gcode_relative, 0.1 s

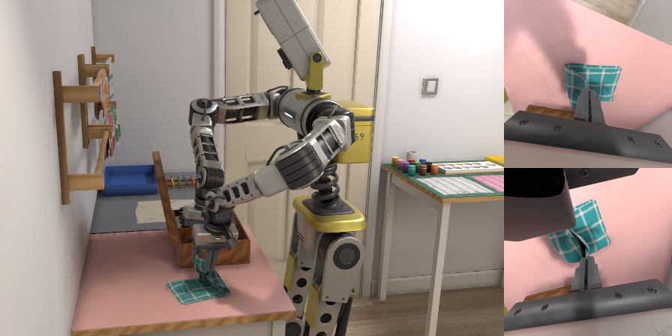R 397 104 98, 21 7 -97, 97 9 22, 2. L 373 190 91, 10 -26 -96, 99 9 8, 2. Base. Camera 572 1535 716, -22 -94 -25, -98 22 2

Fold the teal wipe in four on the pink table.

T1 G91 G1 X8.1 Y2.4 Z-5.9 A-0.4 B-0.5 C-0.2 S4.9
T2 G91 G1 X6.7 Y1.7 Z-5.3 A-0.4 B0.4 C-0.2 S0.0
